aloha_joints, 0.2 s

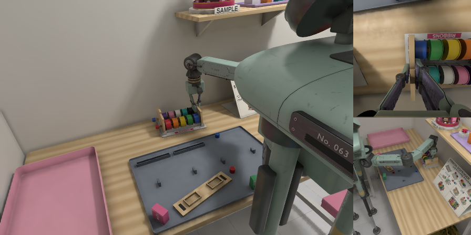R joints 34 98 -89 70 -85 95 -141, 853 6 90, 0 -4 -100, 5 100 -4, 10. Torso joints 618. Base. Camera -148 392 668, 83 -23 -51, -30 -95 -7
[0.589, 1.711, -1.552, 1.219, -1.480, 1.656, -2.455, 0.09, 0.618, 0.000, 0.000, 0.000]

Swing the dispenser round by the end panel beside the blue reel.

[0.600, 1.691, -1.526, 1.281, -1.437, 1.629, -2.309, 0.00, 0.618, 0.000, 0.000, 0.000]
